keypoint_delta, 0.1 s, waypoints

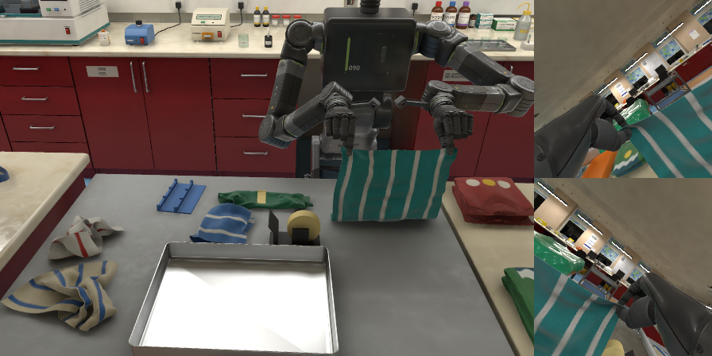R 192 497 967, -3 68 -73, -4 -73 -68, 0, tips 15 42 123, 17 55 124, 6 45 63, -10 43 56, -22 42 51. L 433 492 962, -3 68 -73, 4 73 68, 0, tips 17 -40 124, 17 -54 124, 7 -45 63, -10 -43 56, -22 -42 51. Base. Camera 1520, 0 51 86, 100 0 0

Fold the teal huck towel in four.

R500526476500501500500501500t501509496i501490496m500500500r500500500l501500500 L500526476500500500500500500t500489496i502510496m500500500r500501499l500500500 B500500500
